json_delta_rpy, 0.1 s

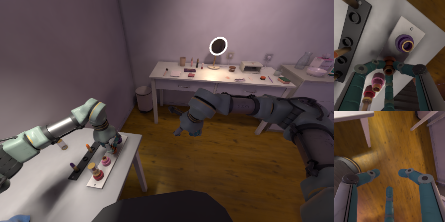R 490 -142 150, 39 7 -92, 43 -90 11, 49, tips 0 -33 146, 28 16 146, -28 17 146. L 515 214 46, 0 0 -100, 70 -71 0, 19, tips 0 17 145, 16 -9 146, -15 -9 146. Base. Camera 111 -11 586, 77 -10 -64, -13 -99 0

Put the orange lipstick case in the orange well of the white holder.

{"right": {"grip": 0.35}, "left": {"position": {"x": 0.1, "y": 0.0, "z": 1.0}, "grip": 0.03, "thumb": {"thumb_x": 0.0, "thumb_y": 13.0, "thumb_z": 8.0}, "index": {"index_x": 16.0, "index_y": -8.0, "index_z": 12.0}, "middle": {"middle_x": -15.0, "middle_y": -10.0, "middle_z": 13.0}}}
